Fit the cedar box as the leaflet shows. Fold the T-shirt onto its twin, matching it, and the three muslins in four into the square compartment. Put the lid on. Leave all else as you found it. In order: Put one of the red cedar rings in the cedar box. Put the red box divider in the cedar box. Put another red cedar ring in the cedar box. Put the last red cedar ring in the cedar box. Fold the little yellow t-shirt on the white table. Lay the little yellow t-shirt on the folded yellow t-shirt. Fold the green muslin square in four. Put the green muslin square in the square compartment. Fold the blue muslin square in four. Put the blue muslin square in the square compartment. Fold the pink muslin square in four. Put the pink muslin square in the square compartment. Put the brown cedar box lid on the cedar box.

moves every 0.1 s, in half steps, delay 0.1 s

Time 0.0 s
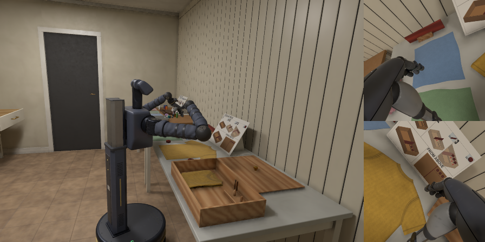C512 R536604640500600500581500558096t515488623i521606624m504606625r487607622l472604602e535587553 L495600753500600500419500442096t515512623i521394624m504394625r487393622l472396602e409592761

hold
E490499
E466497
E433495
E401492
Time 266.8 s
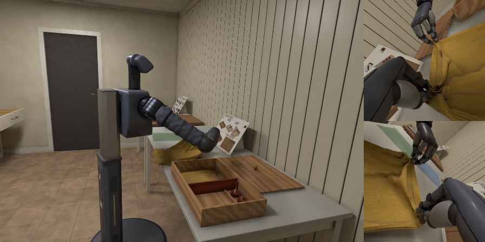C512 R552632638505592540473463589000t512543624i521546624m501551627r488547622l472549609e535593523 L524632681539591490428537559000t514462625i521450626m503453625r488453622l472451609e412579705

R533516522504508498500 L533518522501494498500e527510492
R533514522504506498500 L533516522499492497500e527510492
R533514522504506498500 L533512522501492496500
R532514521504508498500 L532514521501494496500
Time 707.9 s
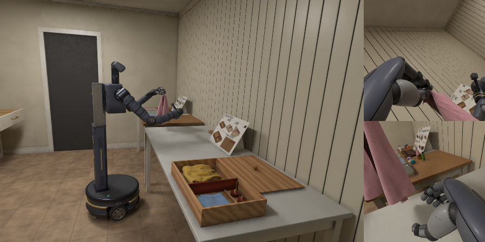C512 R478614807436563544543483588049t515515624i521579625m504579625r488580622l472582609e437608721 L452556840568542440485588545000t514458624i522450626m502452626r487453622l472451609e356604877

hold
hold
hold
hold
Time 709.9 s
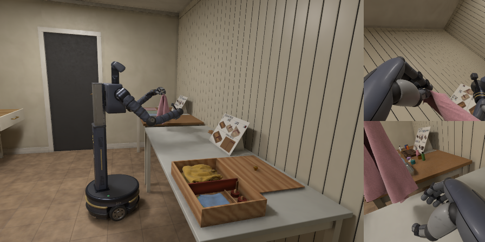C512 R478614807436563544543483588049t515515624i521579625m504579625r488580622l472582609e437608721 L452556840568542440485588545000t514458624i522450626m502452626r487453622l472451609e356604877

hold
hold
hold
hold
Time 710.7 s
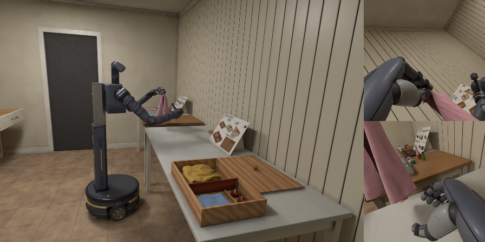C512 R478614807436563544543483588049t515515624i521579625m504579625r488580622l472582609e437608721 L452556840568542440485588545000t514458624i522450626m502452626r487453622l472451609e356604877

hold
hold
hold
hold
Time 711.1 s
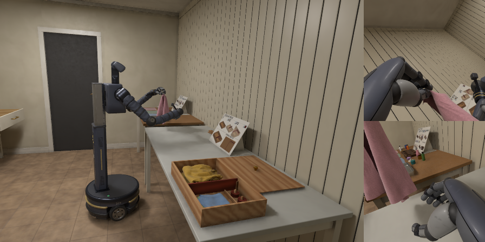C512 R478614807436563544543483588049t515515624i521579625m504579625r488580622l472582609e437608721 L452556840568542440485588545000t514458624i522450626m502452626r487453622l472451609e356604877

hold
hold
hold
hold
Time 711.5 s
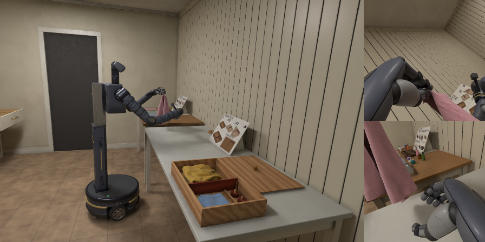C512 R478614807436563544543483588049t515515624i521579625m504579625r488580622l472582609e437608721 L452556840568542440485588545000t514458624i522450626m502452626r487453622l472451609e356604877

hold
hold
hold
hold
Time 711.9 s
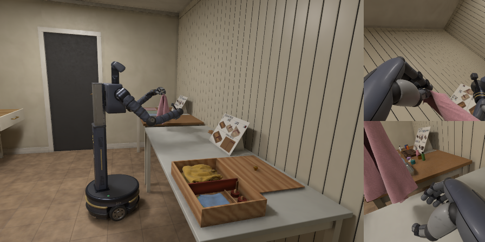C512 R478614807436563544543483588049t515515624i521579625m504579625r488580622l472582609e437608721 L452556840568542440485588545000t514458624i522450626m502452626r487453622l472451609e356604877

L498500499501504498500
L498498501501508498500
L499498502500514500500
L499500502500518500500
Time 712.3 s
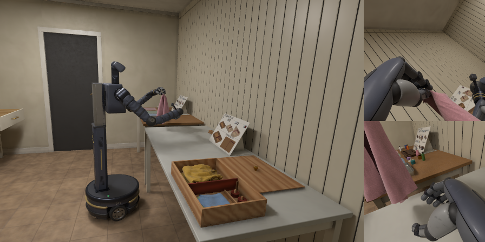C512 R478614807436563544543483588049t515515624i521579625m504579625r488580622l472582609e437608721 L452556840567541438488588545000t514458624i522450625m502452626r487453622l472451609e357604877

L499500502500518500500
L499500502500520500500
L499498502500520500500
L499498502500520500500
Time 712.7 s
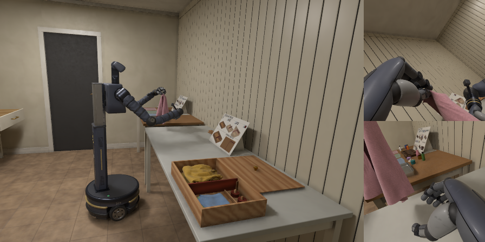C512 R478614807436563544543483588049t515515624i521579625m504579625r488580622l472582609e437608721 L452556840556541428495588547000t514458624i522450625m502452626r487453622l472451609e364600875

L501498502500518500500
L501500502500518500500
L499500502500520500500
L499500502500520500500e522474502
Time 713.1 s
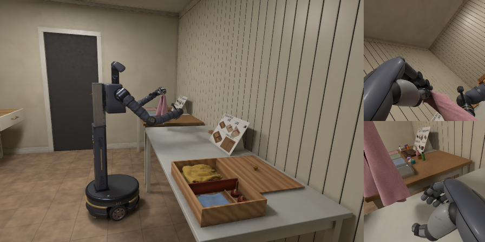C512 R478614807436563544543483588049t515515624i521579625m504579625r488580622l472582609e437608721 L452556840546541421501588547000t513458624i522450625m502452626r487453622l472451609e368597875

L499500502500520500500
L499500502500520500500
L500500500502520501500
L499500502502518501500
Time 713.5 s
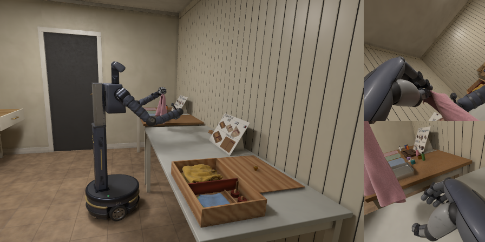C512 R478614807436563544543483588049t515515624i521579625m504579625r488580622l472582609e437608721 L451556841534541415508588546000t513458624i522450625m502452626r487453622l472451609e373591874

L499498502500514500500
L500498500500510500500
L500500500
hold
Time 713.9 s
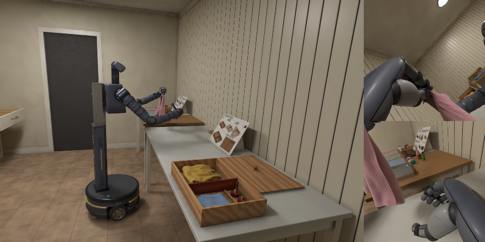C512 R478614807436563544543483588049t515515624i521579625m504579625r488580622l472582609e437608721 L451556841524541412513588545000t513458624i522450625m502452626r487453622l472451609e378587873

hold
hold
hold
hold
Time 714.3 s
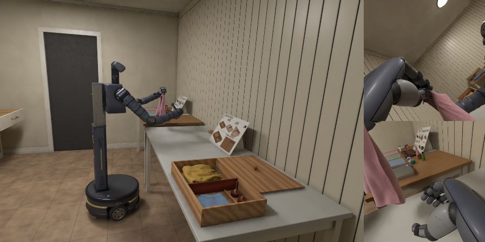C512 R478614807436563544543483588049t515515624i521579625m504579625r488580622l472582609e437608721 L451556841524542412513588545000t513458624i522450625m502452626r487453622l472451609e378587873

hold
hold
hold
hold
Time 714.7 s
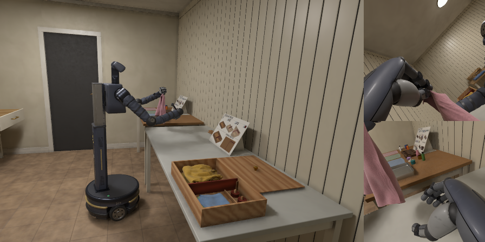C512 R478614807436563544543483588049t515515624i521579625m504579625r488580622l472582609e437608721 L451556841524542412513588545000t513458624i522450625m502452626r487453622l472451609e378587873

hold
hold
hold
hold
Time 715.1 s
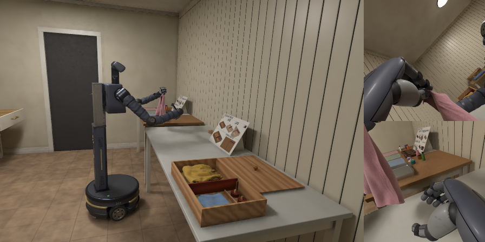C512 R478614807436563544543483588049t515515624i521579625m504579625r488580622l472582609e437608721 L451556841524542412513588545000t513458624i522450625m502452626r487453622l472451609e378587873

hold
hold
hold
hold
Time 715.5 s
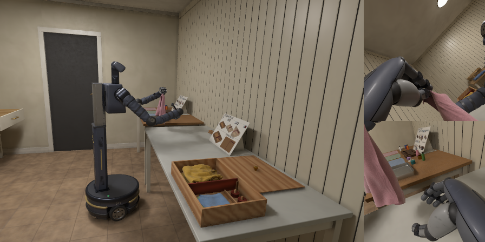C512 R478614807436563544543483588049t515515624i521579625m504579625r488580622l472582609e437608721 L451556841524542412513588545000t513458624i522450625m502452626r487453622l472451609e378587873

hold
hold
hold
hold
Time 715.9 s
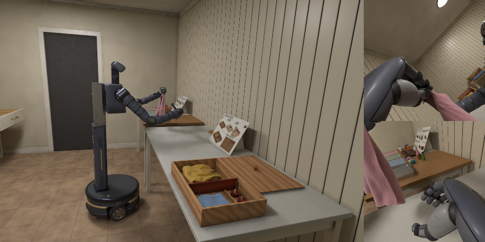C512 R478614807436563544543483588049t515515624i521579625m504579625r488580622l472582609e437608721 L451556841524542412513588545000t513458624i522450625m502452626r487453622l472451609e378587873

hold
hold
hold
hold
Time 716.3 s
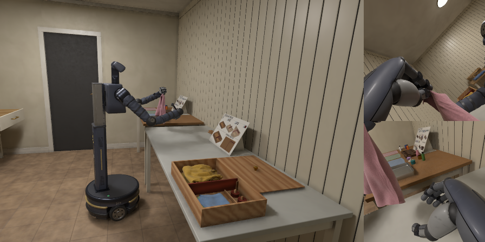C512 R478614807436563544543483588049t515515624i521579625m504579625r488580622l472582609e437608721 L451556841524542412513588545000t513458624i522450625m502452626r487453622l472451609e378587873

hold
hold
hold
R499498502t500502500i500499500m500499500r500499500l500499500
R496494507499498502500t500506500i500495500m500495500r500495500l500495500
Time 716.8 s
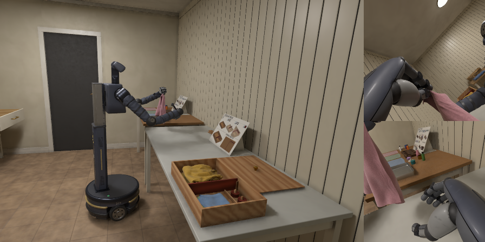C512 R478614807436563544543483588049t515515624i521579625m504579625r488580622l472582609e437608721 L451556841524542412513588545000t513458624i522450625m502452626r487453622l472451609e378587873

R492490512496496505500
R486486521494494507500t500505500i500495500m500495500r500495500l500495500
R482482528493492509500t500504499i500498500m500499500r500497500
R481480530493492510500t501514497i500493499m500497499
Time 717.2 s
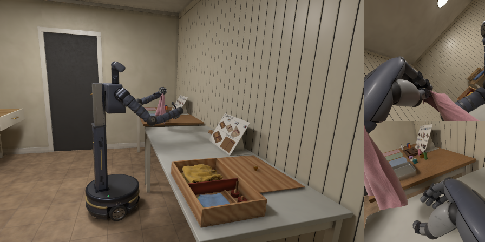C512 R476612810433562540541486590039t515520624i521574625m504574625r488575622l472577609e438607723 L451556841524542412513588545000t513458624i522450625m502452626r487453622l472451609e378587873

R482478528493492510500t500503500i500498500m500499500
R482478528493492510500t501509498i500495499m500496499
R480482528491492510500t499493502i500503501m500500501
R478488525493494509500
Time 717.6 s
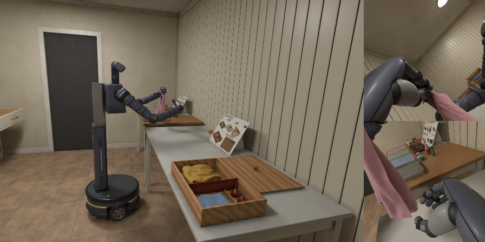C512 R471607817425558531536496593025t516530623i521569625m504571625r488573622l472575609e441602731 L451556841524542412513588545000t513458624i522450625m502452626r487453622l472451609e378587873

R477494523496496505500
R479504515497498503500t500497500
R480510511
R479512507
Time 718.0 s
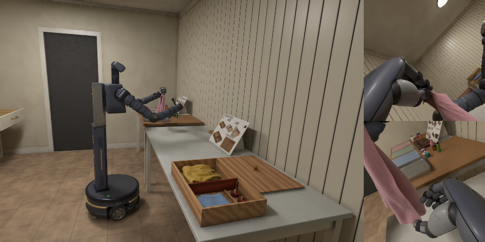C512 R467606820422556527533500594035t514522625i521572626m504572626r488573622l472575609e441602733 L451556841524542412513588545000t513458624i522450625m502452626r487453622l472451609e378587873

R479512507
R482514505
R482512505
R486510504
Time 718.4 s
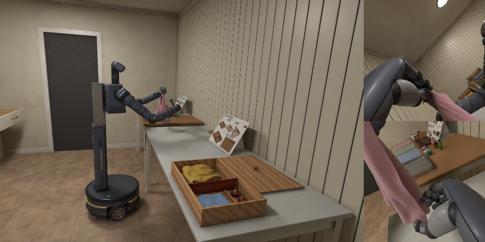C512 R462610822422556527533500594035t515522624i521572626m504572626r488573622l472575609e438606733 L451556841524542412513588545000t513458624i522450625m502452626r487453622l472451609e378587873

R491508504
hold
R498500499
R498500499
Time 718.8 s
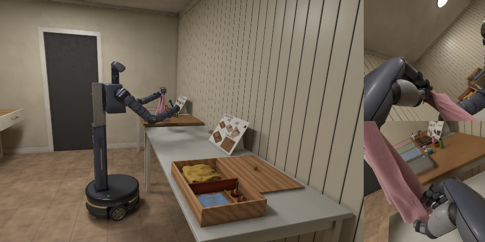C512 R460611823422556527533500594035t515522624i521572626m504572626r488573622l472575609e437607733 L451556841524542412513588545000t513458624i522450625m502452626r487453622l472451609e378587873

hold
Rt500504500i500495500m500495500r500495500l500496500
Rt500505500i500494500m500494500l500495500
Rt500505500i500494500m500494500r500495500l500495500
Rt500504500i500494500m500494500r500495500l500495500
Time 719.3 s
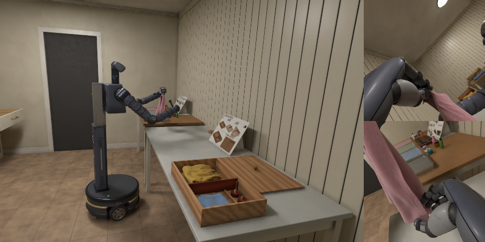C512 R460611823422556527533500594025t515526624i521567626m504567626r488568622l472571609e437607733 L451556841524542412513588545000t513458624i522450625m502452626r487453622l472451609e378587873

Rt500504500i500494500m500494500r500495500l500495500
Rt500504500i500494500m500494500r500495500l501494500
Rt500504500i500494500m500494500r500495500l501494500
Rt500504500i500494500m500494500r500495500l500494500
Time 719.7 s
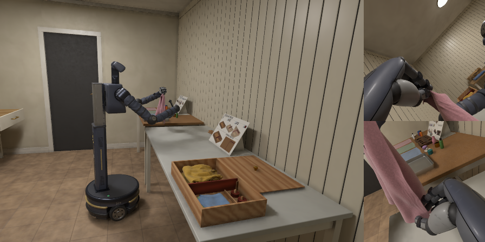C512 R460611823422556527533500594015t515530624i521560626m504560626r488563622l472565609e437607733 L451556841524542412513588545000t513458624i522450625m502452626r487453622l472451609e378587873

Rt500505500i500493499m500494499r500495500l500495500
Rt500505500i500493499m500494499r500494500l500495500
Rt500505500m500495500r500494500l500494500
Rt500505500i500496500m500495500r500494500l500494500
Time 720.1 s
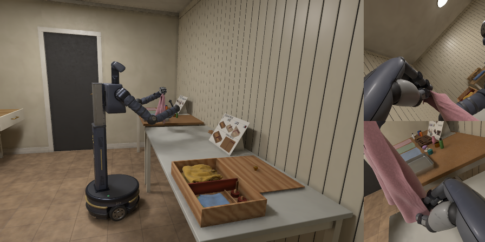C512 R460611823422556527533500594002t515536624i521552625m504553625r488556622l472558609e437607733 L451556841524542412513588545000t513458624i522450625m502452626r487453622l472451609e378587873

Rt500505500i500496500m500495500r500494500l500494500
Rt500507500i500495499r500494500l500494500
Rt500509499
Rt501513496i499493498m500496498
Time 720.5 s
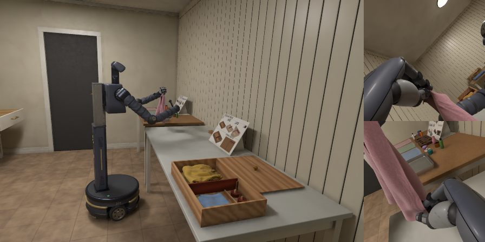C512 R460611823422556527533500594000t515536626i521550626m504550627r487548622l472550610e437607733 L451556841524542412513588545000t513458624i522451625m502452626r487453622l472451609e378587873

Rt503527489i498486494m501491496
Rt505539479i497478489m501488493
Rt506542477i498476488m501487492
R498500499
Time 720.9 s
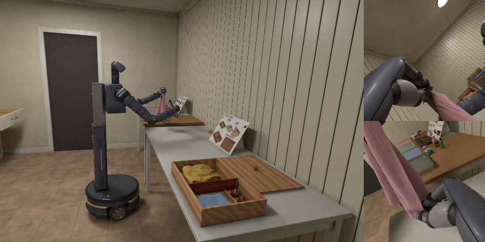C512 R460611823422556527533500594000t516540625i521551626m507549626r488547622l472549609e437607733 L451556841524542412513588545000t513458624i522451625m502452626r487453622l472451609e378587873

R498502501t505539478
hold
hold
R498500499
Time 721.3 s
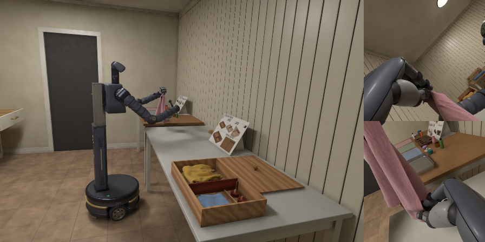C512 R460611823422556527533500594000t515540625i521551626m506549626r488547622l472549609e437607733 L451556841524542412513588545000t513458624i522451625m502452626r487453622l472451609e378587873

hold
R498502499
hold
hold
